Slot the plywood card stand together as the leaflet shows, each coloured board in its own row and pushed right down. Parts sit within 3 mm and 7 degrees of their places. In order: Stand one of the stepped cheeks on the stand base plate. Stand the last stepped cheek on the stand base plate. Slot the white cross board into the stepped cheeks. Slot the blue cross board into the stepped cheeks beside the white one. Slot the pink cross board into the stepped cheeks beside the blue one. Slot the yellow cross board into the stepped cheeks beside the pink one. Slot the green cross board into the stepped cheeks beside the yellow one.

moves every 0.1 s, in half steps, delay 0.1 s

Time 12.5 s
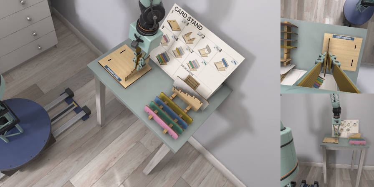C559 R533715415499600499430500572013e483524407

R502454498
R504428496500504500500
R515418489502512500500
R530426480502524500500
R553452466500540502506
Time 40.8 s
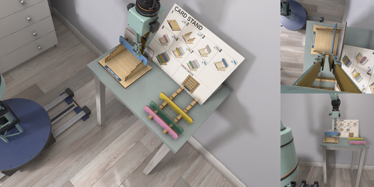C559 R532694416502600503571497570014e471508404

R548520377496500500500
R548520377496500500500
R548520377496500500500
R548520377
R548520379
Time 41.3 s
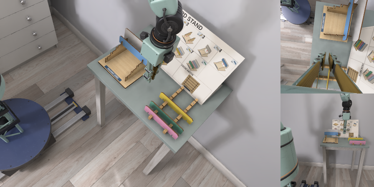C559 R545699385500600503571498570014e479516383

R550522378494500498500
R548524379494500500500
R543532391
R535542408
R523546442
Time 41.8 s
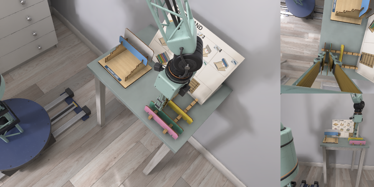C559 R557705354499600502571500571014e485527363

R510540475
R502524494
hold
hold
hold
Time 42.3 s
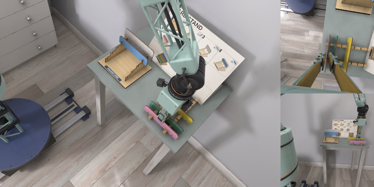C559 R560713346499600501571500570014e489535358

hold
R500518502
R502534502
R502542500
R500532500
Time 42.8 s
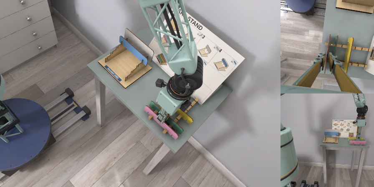C559 R560714346500600500571500571014e490537359

R500516500
R500506500
R500500500
R500500500500500500486
hold
